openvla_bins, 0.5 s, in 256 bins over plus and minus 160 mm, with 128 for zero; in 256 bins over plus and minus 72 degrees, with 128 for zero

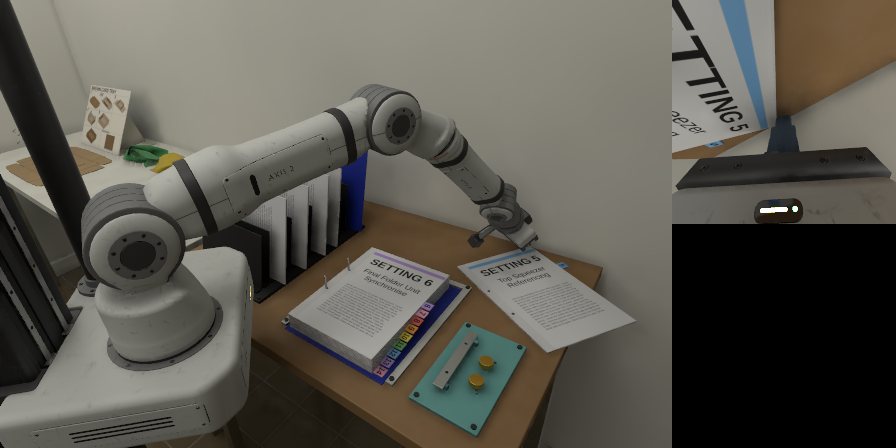R 462 46 1064, 53 42 74, -43 -61 66, 0. Base. Camera 609, -8 -87 -49

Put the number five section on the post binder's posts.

154 135 111 127 137 130 0 128 128 128
